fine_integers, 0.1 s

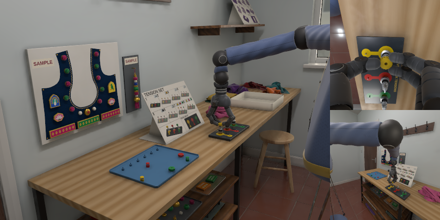R 724 -461 68, 0 0 -100, 100 -1 0, 15, tips 0 -20 158, 15 17 160, -15 18 160. Camera 3 915 581, 61 -75 -26, -78 -62 -4
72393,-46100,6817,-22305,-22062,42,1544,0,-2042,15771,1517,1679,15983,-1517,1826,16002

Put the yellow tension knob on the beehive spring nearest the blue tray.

72297,-45989,6737,-26389,-17093,38,77,0,-1671,15613,1517,1396,15849,-1517,1369,15808
